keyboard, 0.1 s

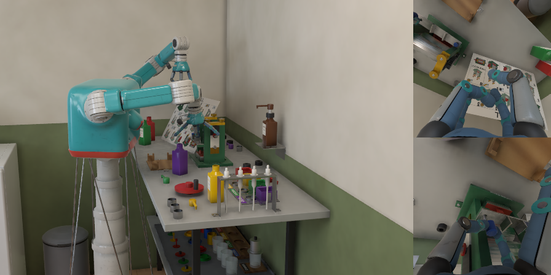R -43 506 2403, 8 97 22, 11 -23 97, 12, tips 0 5 116, 99 0 105, 0 31 125, -98 0 107. L -127 301 2657, -1 100 0, -100 -1 -6, 33, tips 0 22 123, -15 0 95, 0 -24 123, -29 0 123. Base. Camera 646, 0 21 98, 100 0 0

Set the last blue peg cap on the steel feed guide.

R> d1 f1 x12 L> x1
